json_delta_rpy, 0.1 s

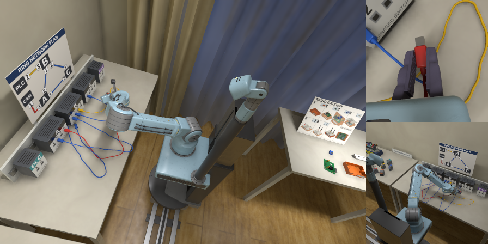R 596 -202 90, 60 -55 -57, -67 -74 0, 15. Base. Camera 195 689 1105, -8 -63 -77, -96 -15 22

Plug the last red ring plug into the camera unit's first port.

{"arm": {"position": {"x": 6.4, "y": -23.0, "z": 0.2}, "rotation": {"roll": 0.0, "pitch": 0.1, "yaw": 4.3}, "grip": 0.00}}
